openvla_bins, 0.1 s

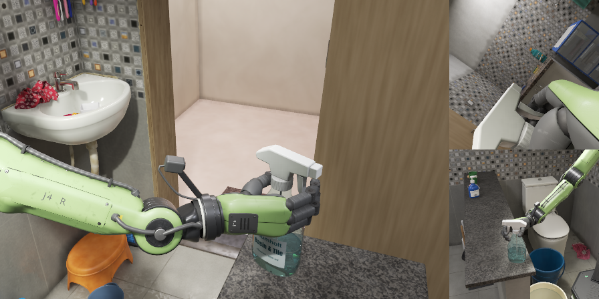R 109 50 629, 61 -36 71, 79 30 -53, 39, tips 15 20 124, 21 76 125, 5 71 125, -13 65 121. Camera 506, 1 -88 -48

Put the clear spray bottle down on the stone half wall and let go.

128 128 128 128 128 128 122 128 123 128 128 132 128 128 133 128 128 135 128
